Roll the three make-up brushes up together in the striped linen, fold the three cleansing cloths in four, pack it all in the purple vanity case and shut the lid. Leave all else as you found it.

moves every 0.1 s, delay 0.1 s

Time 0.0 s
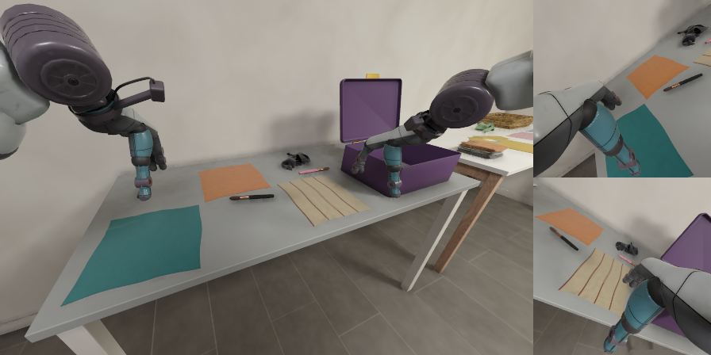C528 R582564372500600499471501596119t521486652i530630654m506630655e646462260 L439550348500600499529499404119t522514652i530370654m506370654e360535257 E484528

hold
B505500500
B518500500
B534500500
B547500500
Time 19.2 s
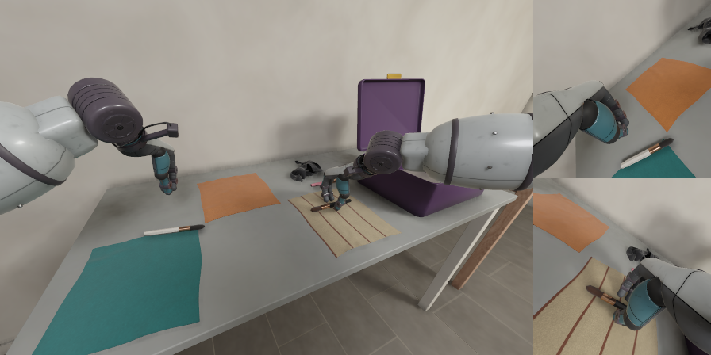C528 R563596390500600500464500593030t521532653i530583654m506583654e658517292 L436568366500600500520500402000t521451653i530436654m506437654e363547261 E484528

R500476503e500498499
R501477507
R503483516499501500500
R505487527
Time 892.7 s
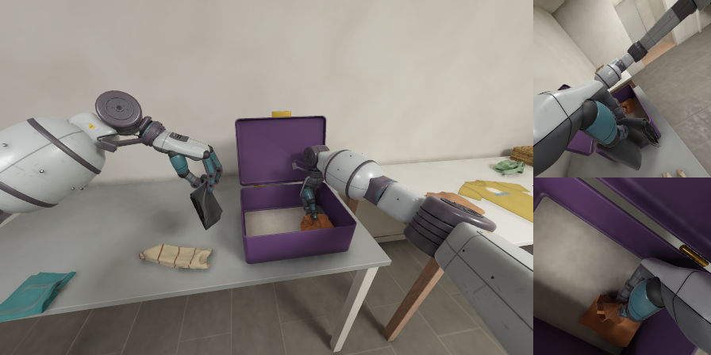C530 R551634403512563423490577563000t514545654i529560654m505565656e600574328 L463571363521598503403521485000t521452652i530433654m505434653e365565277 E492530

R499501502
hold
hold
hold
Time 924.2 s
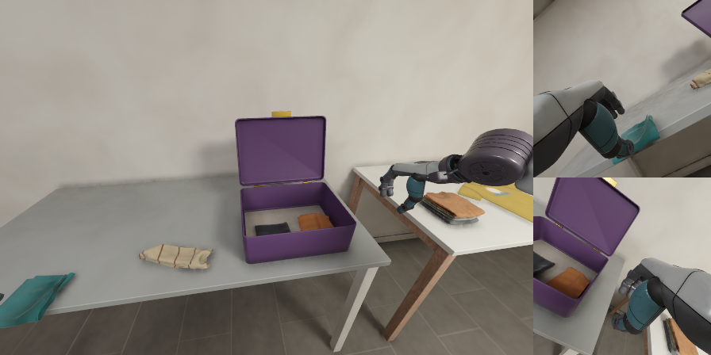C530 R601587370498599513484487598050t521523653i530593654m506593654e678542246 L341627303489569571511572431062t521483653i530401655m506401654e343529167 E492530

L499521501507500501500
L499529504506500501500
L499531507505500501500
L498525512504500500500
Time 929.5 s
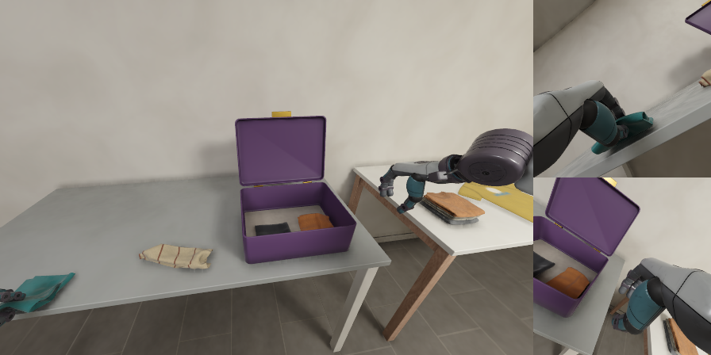C530 R601587370498599513484487598050t521523653i530593654m506593654e678542246 L339634315487557581509582443000t522451651i530431654m506432653e339541182 E492530

Lt502480493m501505498
hold
Li500515494m501506498
Lt502479492
Li499516494
Lm500507497
hold
Lt502478491
hold
Li500516493
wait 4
L500499500
L499492502497500500500
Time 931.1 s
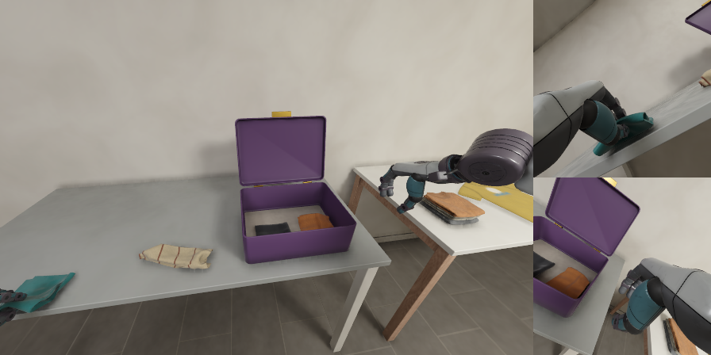C530 R601587370498599513484487598050t521523653i530593654m506593654e678542246 L339634315487557581509582443000t523451652i531432654m506433653e339541182 E492530

L499483505492500499500
L499473508488500498500
L499468510486499498500
L499469512486497498500i498516494
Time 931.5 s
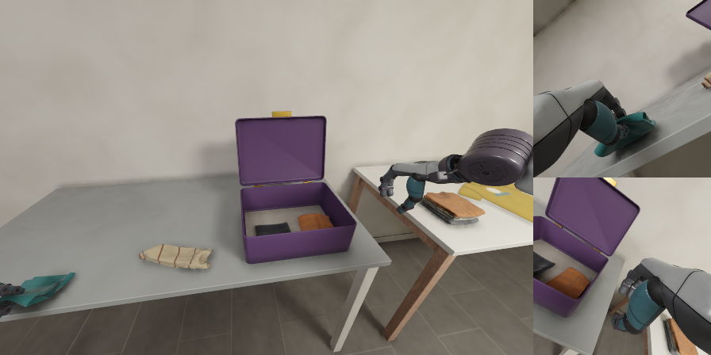C530 R601587370498599513484487598050t521523653i530593654m506593654e678542246 L339628317488565575511576436000t523452652i531432654m506433653e340537177 E492530

L501473512488495497500
L502477513489493497500
L502479513490493497500t502477491e500484506
L503481513490493497500
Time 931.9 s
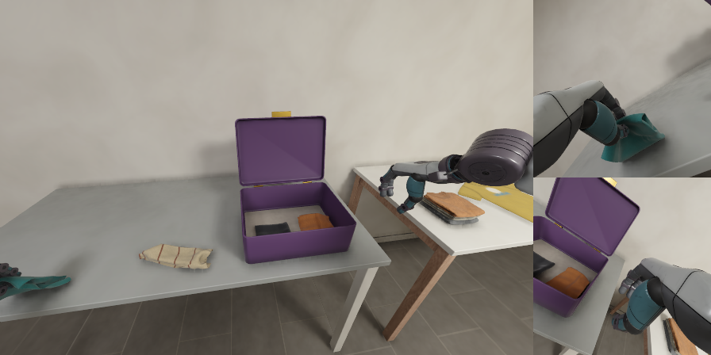C530 R601587370498599513484487598050t521523653i530593654m506593654e678542246 L338617322486578561518562424000t522452652i530432654m506434653e341531173 E492530

L504482513490493498500m500506498
L504483514490493498500
L505483514490494497500
L507483514490495497500i499516493
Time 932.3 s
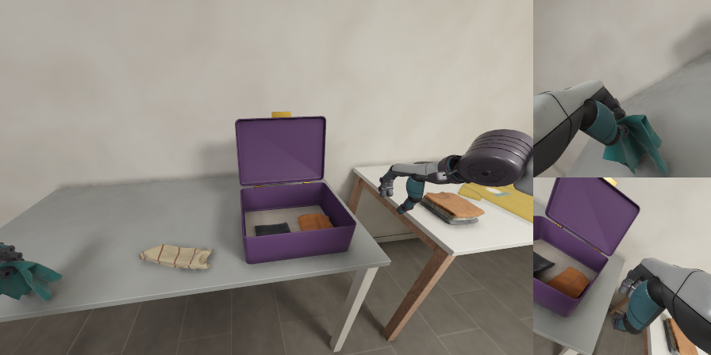C530 R601588370498599513484487598050t521523653i530593654m506593654e678542246 L340610327484587547528550418000t522452652i530432654m506435653e340525178 E492530

L512482515490499498500t502476490
L519482515491503498500
L527483514492505498500
L534484514493506498500
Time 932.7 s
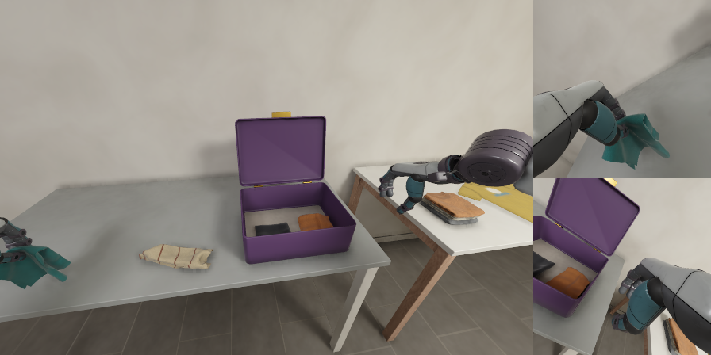C530 R601587370498599513484487598050t521523653i530593654m506593654e678542246 L345603333487593534532537413000t522452653i529433654m506435653e340524184 E492530

L540484515493507498500
L544485515493507498500
L546486515493506498500
L547487515493506498500
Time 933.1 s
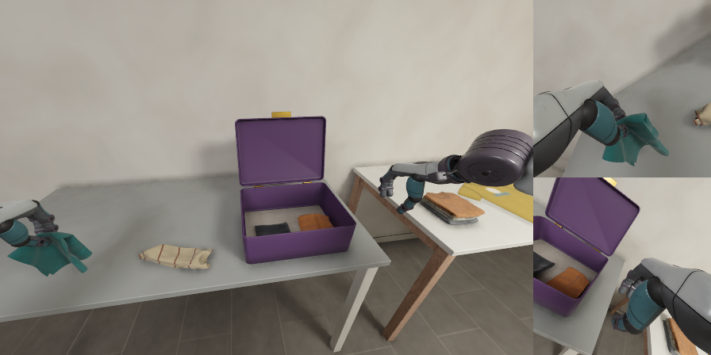C530 R601587370498599513484487598050t521523653i530593654m506593654e678542246 L361596339492596525524526407000t522452653i529433654m506435653e337536191 E492530

L547487515493506498500
L545487514493505498500
L543487514494504499500
L541487514495502499500
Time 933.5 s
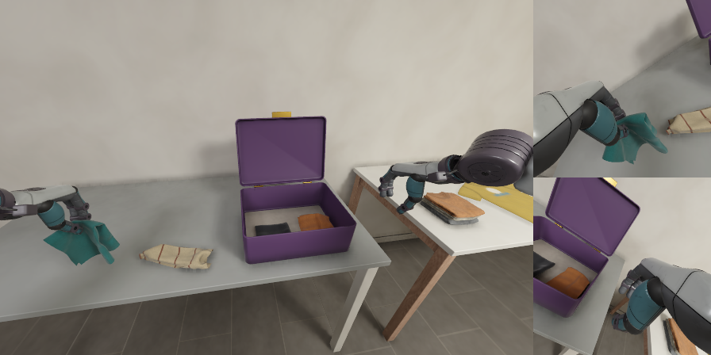C530 R601587370498599513484487598050t521523653i530593654m506593654e678542246 L381591345497599516517516403000t522452653i529433654m506435653e339564208 E492530

L540487513495501499500e514525551
L539487512496500500500
L540487512496500500500
L541487512496500499500
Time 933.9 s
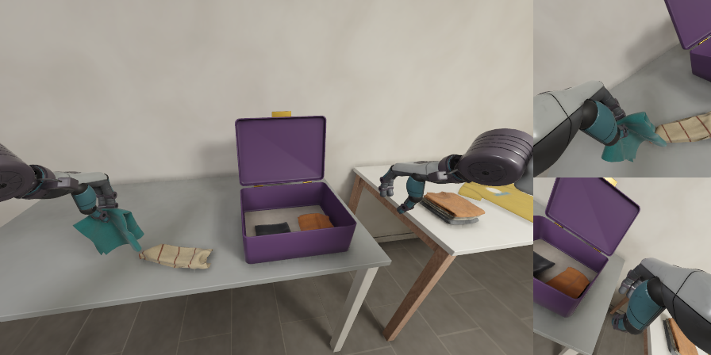C530 R601587370498599513484487598050t521523653i530593654m506593654e678542246 L398585350499600509515509402000t522452653i529433654m506435653e345576229 E492530

L532491509
L515495505499500500500
hold
L499500499
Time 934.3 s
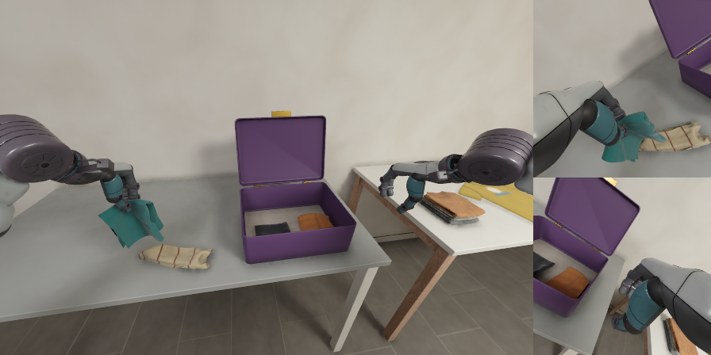C530 R601587370498599513484487598050t521523653i530593654m506593654e678542246 L411581354499600506515506401000t522452653i529433654m506435653e350580244 E492530

hold
hold
hold
hold
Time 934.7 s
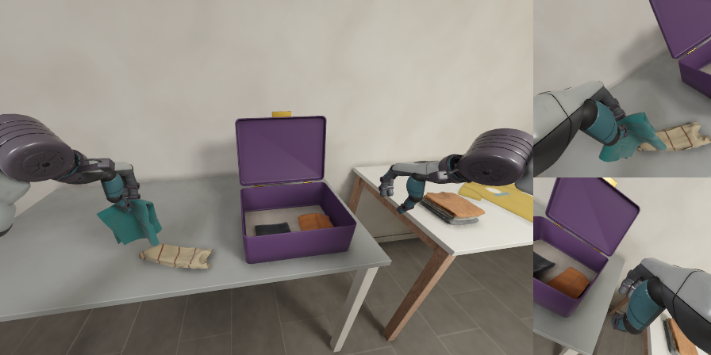C530 R601587370498599513484487598050t521523653i530593654m506593654e678542246 L411581354499600506515506401000t522452653i529433654m506435653e351580245 E492530

L500501500
hold
hold
hold
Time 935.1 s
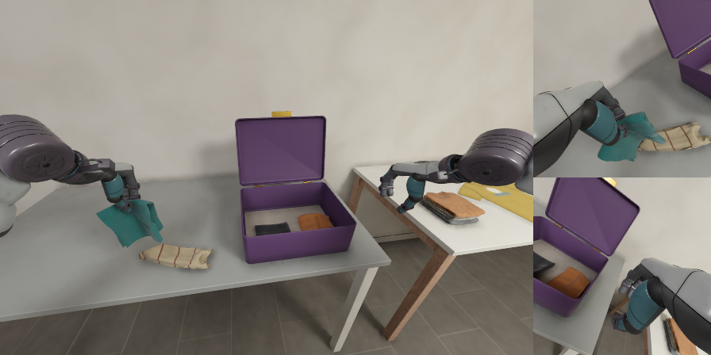C530 R601587370498599513484487598050t521523653i530593654m506593654e678542246 L411581354499600506515506401000t522452653i529433654m506435653e351580245 E492530

hold
hold
hold
L517495505498500500500
